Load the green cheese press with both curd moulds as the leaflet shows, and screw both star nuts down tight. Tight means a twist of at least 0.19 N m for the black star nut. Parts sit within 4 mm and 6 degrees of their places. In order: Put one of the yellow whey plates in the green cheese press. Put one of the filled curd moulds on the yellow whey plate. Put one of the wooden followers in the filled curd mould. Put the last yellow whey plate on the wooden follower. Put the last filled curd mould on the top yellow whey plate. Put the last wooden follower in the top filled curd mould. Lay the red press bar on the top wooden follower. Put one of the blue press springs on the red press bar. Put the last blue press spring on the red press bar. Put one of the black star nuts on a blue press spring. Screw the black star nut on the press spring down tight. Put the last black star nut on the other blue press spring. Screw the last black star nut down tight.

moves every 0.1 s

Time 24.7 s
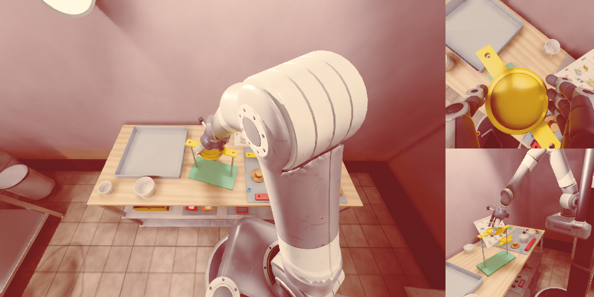C556 R486669372481590540582492557119t500423676i530560679m500566678r470572678e522532284 E519555

R501504500
R500504500
R500504500
R500504499
R501503499
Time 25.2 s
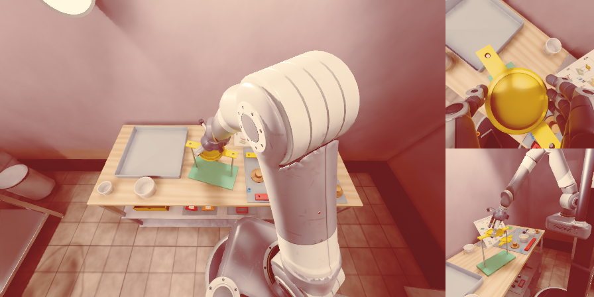C556 R486672372481590539582492557119t500423676i530560679m500566678r470572678e522533286 E519555

R501502500
R500500500
hold
hold
R500510500
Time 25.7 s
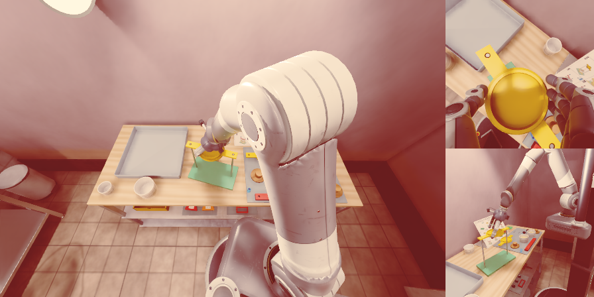C556 R486672372481590540581492557119t500423676i530560679m500566678r470572678e522533286 E519555

R500521500
R501531500
R501537500
R500540499
R500539499
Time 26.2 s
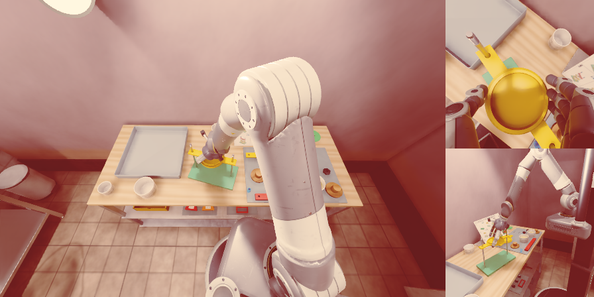C556 R486692372481590539582492557119t500423676i530560679m500566678r470572678e522542301 E519555

R500539499
R500540499
R500540500
R500540500
R501540499
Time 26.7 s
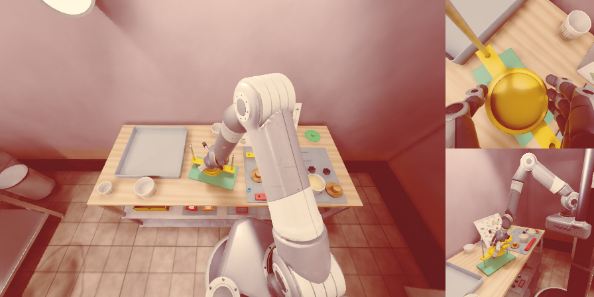C556 R486714372481590539581492557119t500423676i530560679m500566678r470572678e523558318 E519555

R501539499501500501500
R500535499
R500529500
R500522499
R501515499
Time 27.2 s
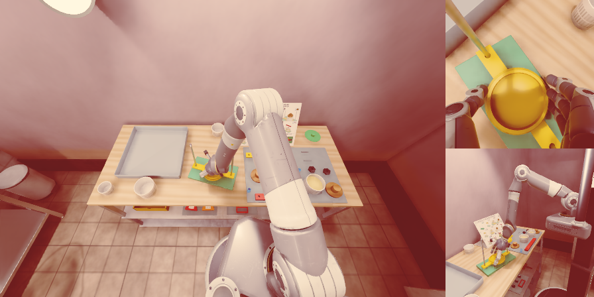C556 R486731372481590540581492557119t500423676i530560679m500566678r470572678e524574330 E519555

R501507500
hold
hold
R500501500t500505501m500497500r500494501
Rt500499500m500499500r500499500
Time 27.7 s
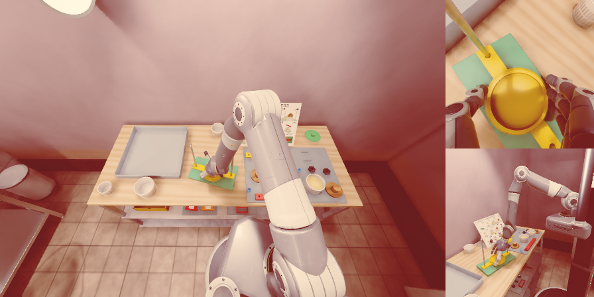C556 R486732372481590540582491557120t500423676i530560679m500566678r470572678e524575330 E519555

Rt500498500i500502500m500501500r500502500
Rt500498500i500503500m500503500r500503500
Rt500497500i500505500m500505500r500504500
Rt500495500i500513500m500510500r500508500
Rt500489500i500520500m500515500r500512501
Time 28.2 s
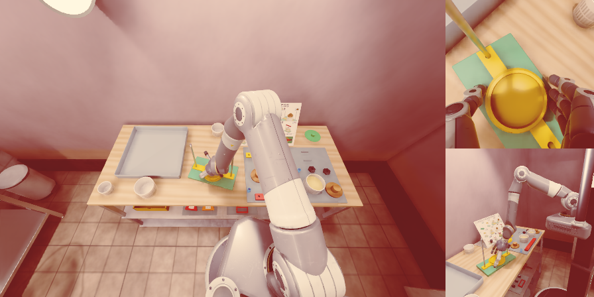C556 R486732372481590540581492557132t500418676i530569679m500574678r470579678e524575330 E519555

Rt500486499i500519501m500514501r500516500
Rt500492500i500512500r500509500
Rt500499501i500506500r500504500
Rt500499500i500506499m500505499
R499493502t500499500m500505499
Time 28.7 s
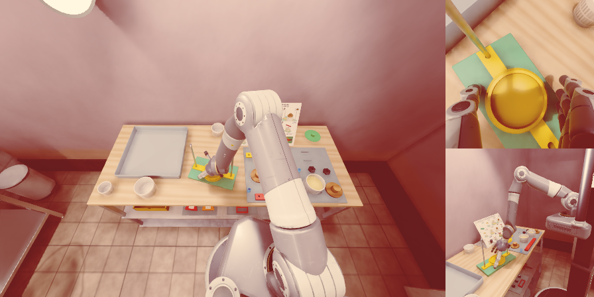C556 R486732372481590540582492557152t500408676i530588679m500587679r470591678e525575331 E519555

R497484506t500501499i500500499m500500499r500498500
R496473511499501499500t500510500i500490500m500489500r500489500
R497462516498502499500t500512500i500489500m500488500r500488500
R500455519497503498500t500511500i500489500m500489500r500489500
R507453521496505497500t500508499i500497499m500496499r500496499
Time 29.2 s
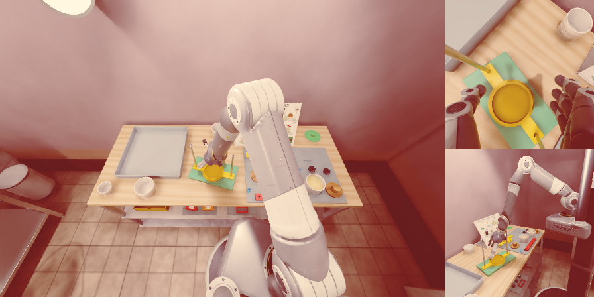C556 R486713380484591538583492554132t500420676i530576679m500576678r470577679e520562321 E519555

R515454518495509498500i500497500m500497500r500496500
R525457514495512499500t500499500i500498500r500497500
R535464508497513499500t500501500m500499500
R543470503498514499500t500499500i500500499m500499500r500499500
R547476499499515500500t500504501i500498500m500497500r500498500
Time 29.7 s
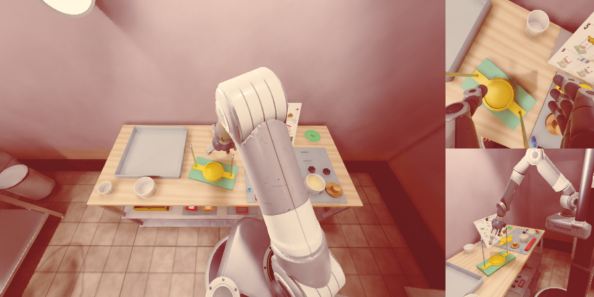C556 R503693385493593535594494534128t500422676i530574678m500573678r470574678e514549305 E519555

R549481495500515500500t500501500i500501500m500500499r500501500
R551486492501515500500t500505500i500498500m500498500r500498500
R551488490501515501500t500501499i500499500m500501500r500500499
R551491489502515501500i500499500r500499500
R551494488503514500500
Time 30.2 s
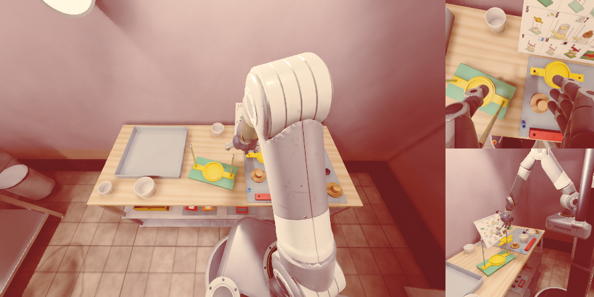C556 R531686380501592538600496506125t500425676i530573678m500573678r470573678e525540300 E519555

R550497486503514500500t500499500m500501500
R550498485503514501500
R551500484504513500500
R550502483504512500500e538495498
R548504483504513500500e535498498
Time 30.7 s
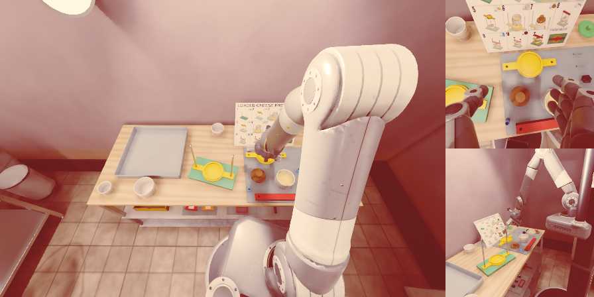C556 R558686372510589543598498481126t500424676i530573678m500574678r470573678e545535299 E519555

R546505483504512500500
R547507482504512499500
R548508482504512499500
R547510481504512499500
R547512481504512499500
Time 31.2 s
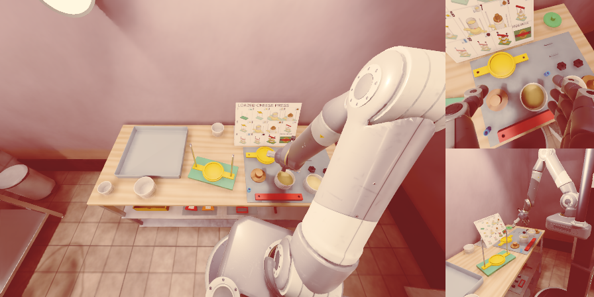C556 R585690362522586546591499459126t500424676i530573678m500574678r470573678e565537298 E519555

R547514481504511498500
R546515480504511498500
R545517480504511498500
R544519480504511498500
R543520480504510498500
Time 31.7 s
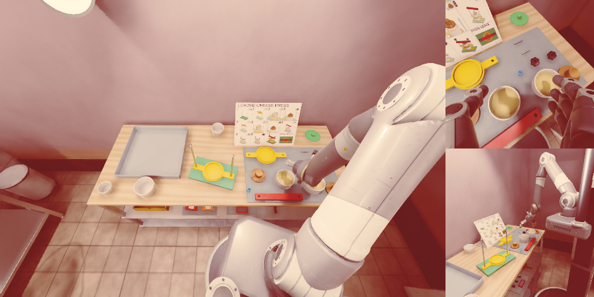C556 R610699352534582547581500441126t500424676i530573678m500574678r470573678e583545301 E519555

R542522480503510498500
R540524481503509497500e530526510
R537524483503508497500
R528522487502506498500
R519517491501504499500
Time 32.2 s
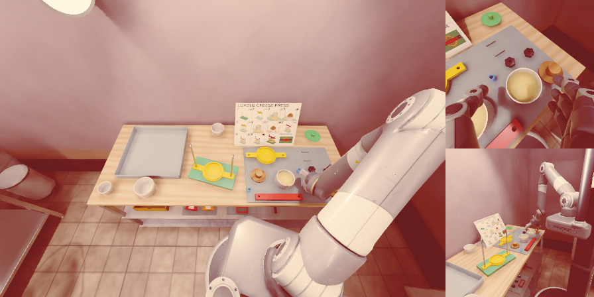C556 R629712343543578545572500430126t500424676i530573678m500574678r470573678e600558305 E519555

R510511495
R504504499500501499500
R500500500
hold
hold
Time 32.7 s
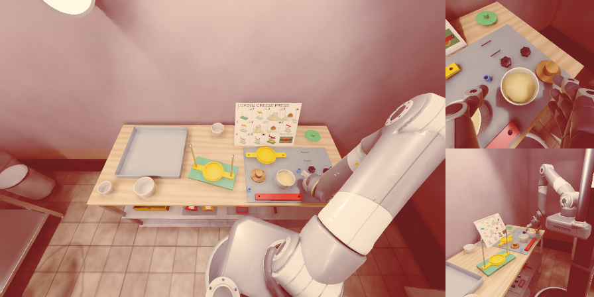C556 R631714342545578545571500429126t500424676i530573678m500574678r470573678e603561306 E519555

R501505501
R504512503t500501500m500499500
R506519505t500506500i500495500m500495500r500495500
R507522507
R506523507500501500500m500495500
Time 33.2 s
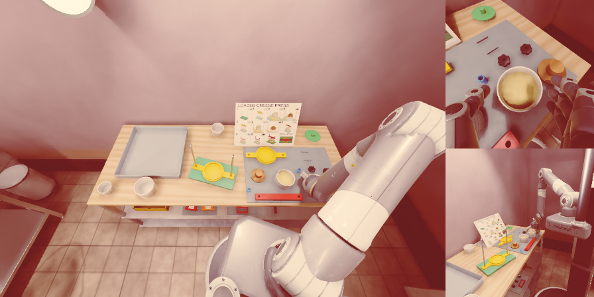C556 R634722345545578544571500429117t500429676i530569678m500569678r470569678e606569309 E519555

R506523506t500503500i500495500m500494500r500495500
R505520505t500509500i500488500m500488500r500488500
R505515504t500509500i500488500m500487500r500488500
R503508502t500509500i500489500m500494500r500489500
R500503501t500507500i500495500m500501500r500495500
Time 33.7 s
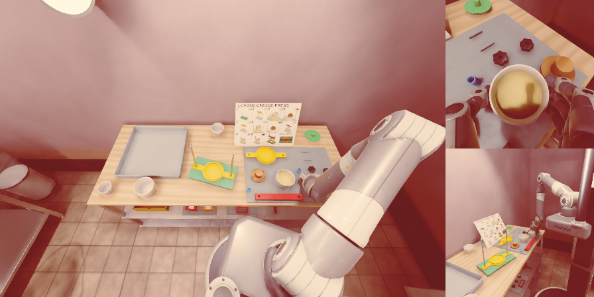C556 R636730347545578544570500429101t500436676i530556678m500560678r470557678e609578312 E519555

Rt500499501i500499500m500497501r500499500
Rt500507501i500496500m500491500r500496500
Rt500515501i500492500m500486500r500491500
Rt500518500i500491500r500491500
Rt500522499i500488499m500483499r500487499
Ri500488499
Rm500482499
Rt500521499m500483500
Rt500519500i500490500m500484500r500489500
R499494500
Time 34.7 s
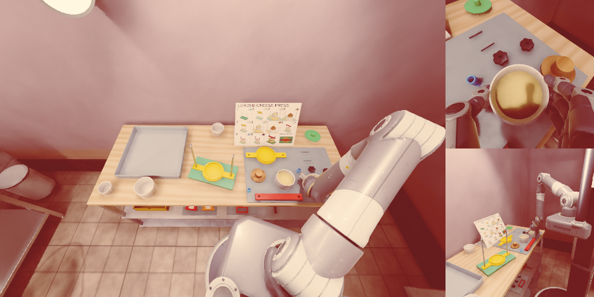C556 R636730347545578544570500429098t500437676i530554678m500558678r470555678e610578312 E519555

R499485500t500518500m500485500
R495472502501502500500r500490500
R488460503500504500500e473462495
R478456504500506500500e461458499
R468459504500508500500e454462501
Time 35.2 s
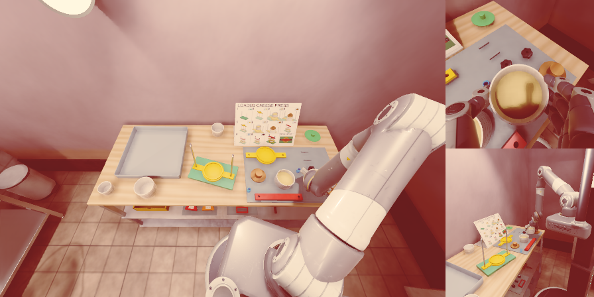C556 R631715348547578542566500425098t500437676i530554678m500558678r470554678e599563310 E519555

R460466504500510500500
R455472503500510500500
R452478502500509499500
R451482500499509499500
R449485498499508500500
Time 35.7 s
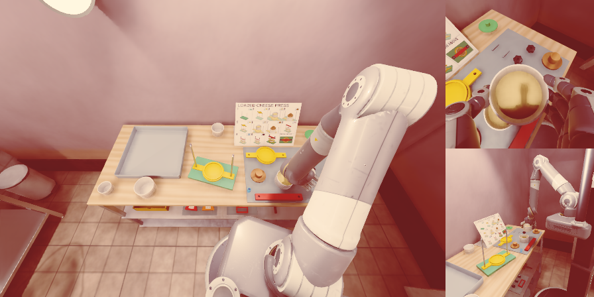C556 R607701349554578533552500415098t500437676i530554678m500558678r470554678e572549312 E519555

R447488497500507500500
R448490495500506500500
R449492494500504499500
R448493493500503499500
R448494492e471498498
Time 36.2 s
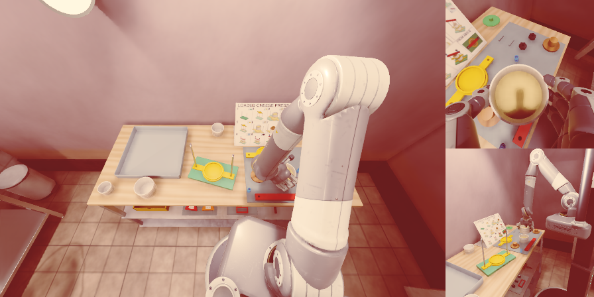C556 R578695346557577528544500410098t500437676i530554678m500558678r470554678e551545311 E519555

R448495492
R449497492
R448497492499498500500
R448498491499497500500
R448499491500496501500
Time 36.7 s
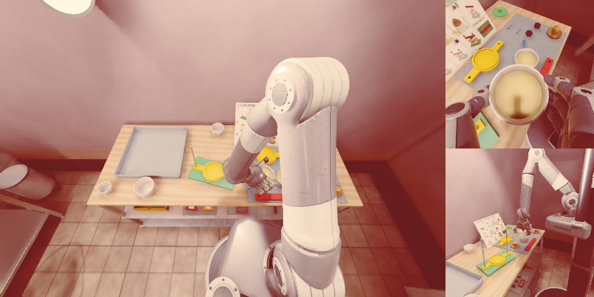C556 R550694341556577529546500411098t500437676i530554678m500558678r470554678e535545310 E519555

R448500492500494501500e475505499
R449501494500493500500e476507500
R449502495500492500500e475509500
R449504498500490500500
R449506502500488500500
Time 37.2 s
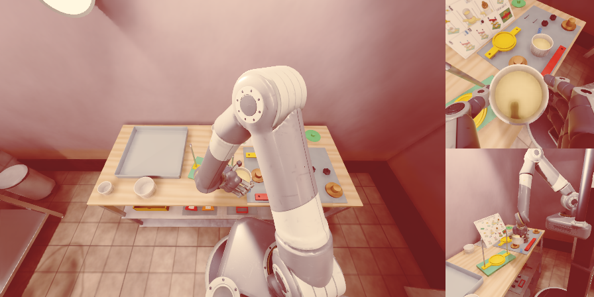C556 R521695338552577537558500419098t500437676i530554678m500558678r470554678e521549310 E519555

R451509509500487501500
R453512515500486501500
R458515522500487500500e486522513
R464517529500488500500
R471520535500489501500
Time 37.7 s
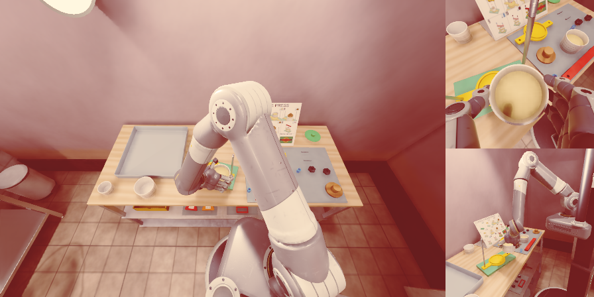C556 R497703348542577547576499435098t500437676i530554678m500558678r470554678e511560315 E519555

R476523538501490501500
R483525538501493501500
R488526536500495501500
R493523527
R498520514
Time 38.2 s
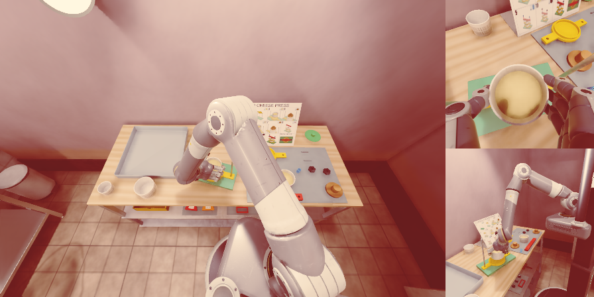C556 R487717367536578551583499444098t500437676i530553678m500558678r470554678e508575323 E519555

R501512505501499501500
R501504501
hold
hold
hold
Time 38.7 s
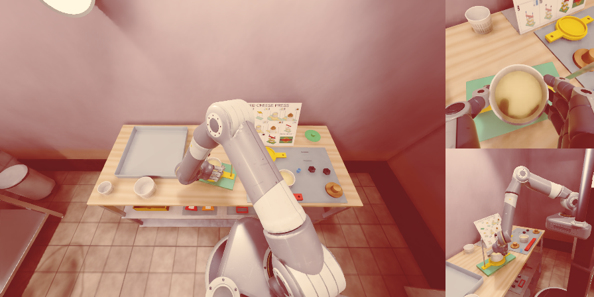C556 R487720368535578552583500444098t500437676i530553678m500558678r470554678e507578325 E519555

hold
R501500500
R501502500e502503503
R501504500501499500500
R501504500
R500504499
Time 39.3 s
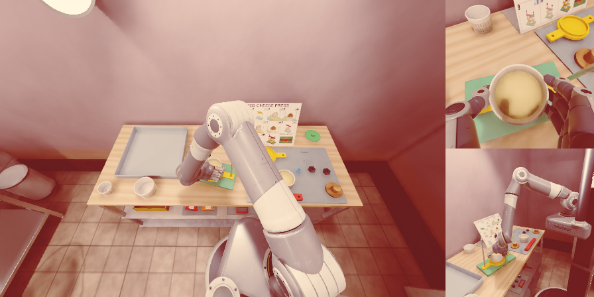C556 R487722368535577553584500445098t500437676i530553678m500558678r470554678e507580326 E519555

R500504499
R500505499
R500505500
R500503500
hold
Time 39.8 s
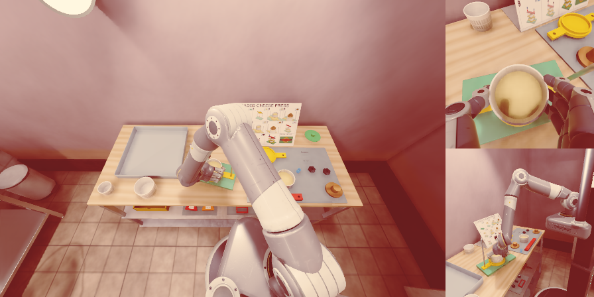C556 R487725369535577553584500445098t500437676i530553678m500558678r470554678e506582326 E519555

R500499499
hold
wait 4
R501500500t500515500i500496500m500488500r500495500
Rt500504504i500512502m500499503r500511501
Rt500487504i500537498m500510503r500536498
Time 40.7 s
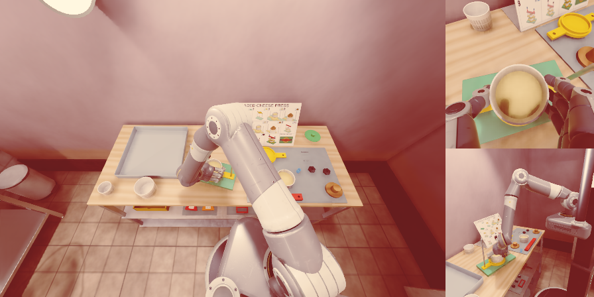C556 R487724368535577553584500445100t500437678i530559680m500561679r470559679e506582326 E519555

R500500500t500474501i500557487m500526501r500553490
Rt500475498i500550484m500529498r500556480
Rt500484497i500530486m500521497r500536481
Rt500492498i500517489r500518487
Rt500495498i500508493
